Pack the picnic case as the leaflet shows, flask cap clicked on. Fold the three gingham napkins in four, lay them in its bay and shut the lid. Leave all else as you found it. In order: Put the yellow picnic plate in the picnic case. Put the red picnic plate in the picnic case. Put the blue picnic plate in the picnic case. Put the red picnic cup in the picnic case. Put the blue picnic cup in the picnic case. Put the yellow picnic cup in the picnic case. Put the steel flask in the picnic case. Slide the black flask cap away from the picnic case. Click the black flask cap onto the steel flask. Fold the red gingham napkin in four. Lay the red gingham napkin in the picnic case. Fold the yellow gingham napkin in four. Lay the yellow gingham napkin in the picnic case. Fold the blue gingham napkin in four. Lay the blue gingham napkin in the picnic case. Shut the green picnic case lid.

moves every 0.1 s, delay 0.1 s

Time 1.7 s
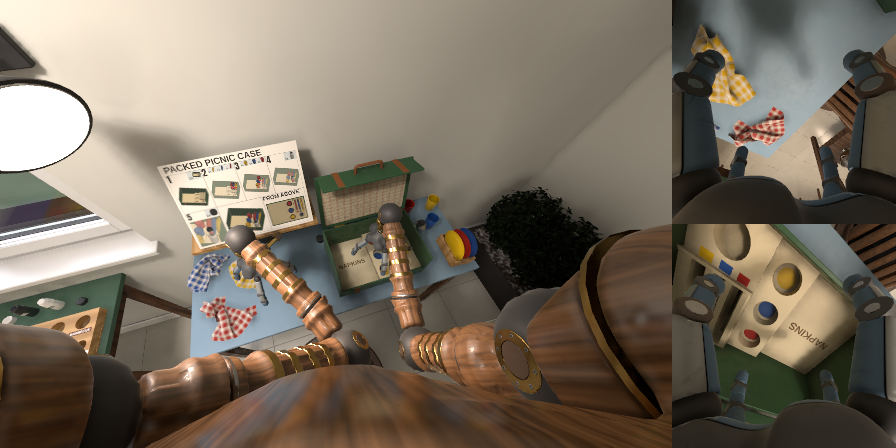C557 R550728364500600500401500488195t500390679i609500679m500609679r391500679e559671261 L434707329500600500599500512196t500610679i610500679m500390679r390500679e509646256

R499499499 L499500499
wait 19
Re496500501
hold
hold
R500499499
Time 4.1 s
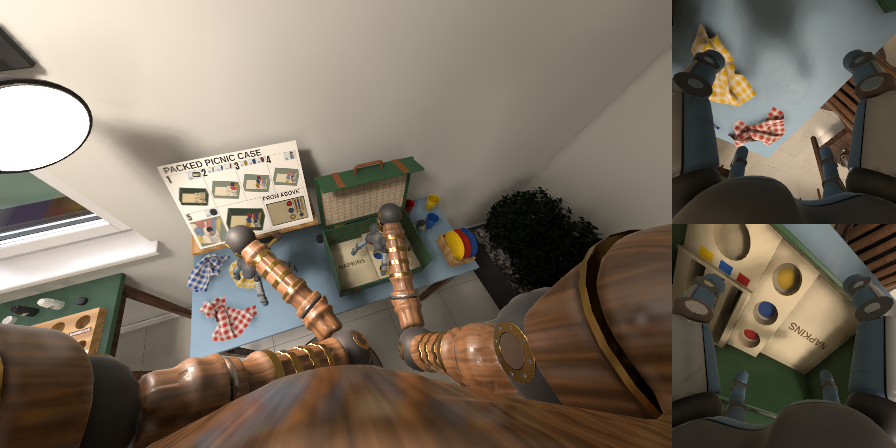C557 R550728364500600500401500488195t500390679i609500679m500609679r391500679e559671261 L434707329500600500599500512196t500610679i610500679m500390679r390500679e509646256

hold
Re496500501
hold
hold
